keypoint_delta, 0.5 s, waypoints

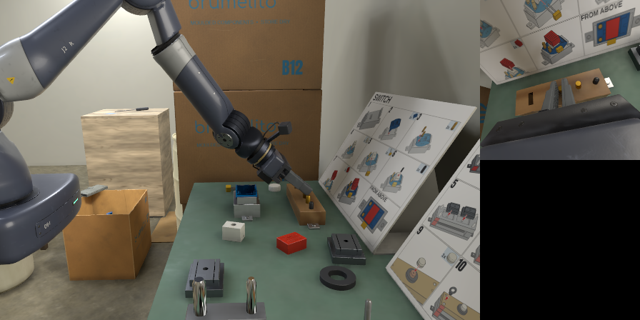R 151 273 795, 77 64 2, 2 0 -100, 10. Base. Camera 329, 0 25 97, 100 1 0

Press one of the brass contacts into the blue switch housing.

R500492499499500493499500512 B500500500
